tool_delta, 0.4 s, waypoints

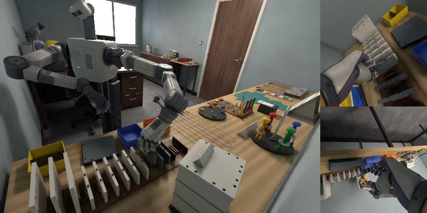R -315 405 726, 46 -1 -89, 63 71 32, 27, tips 15 26 125, 21 67 125, 4 68 125, -12 69 122, -28 71 109. L -11 418 451, 0 100 0, 79 0 61, 6, tips 15 -37 125, 21 -58 125, 4 -57 126, -10 -40 66, -21 -39 59. Base. Camera 1314, 4 44 90, 100 -8 0

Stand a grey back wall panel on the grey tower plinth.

R500500500500500500499t500500500i500500500m500500499r500500500l500500500 L526477462500500470494t500492498i499505499m500503499r500500500l500500500 B500500500
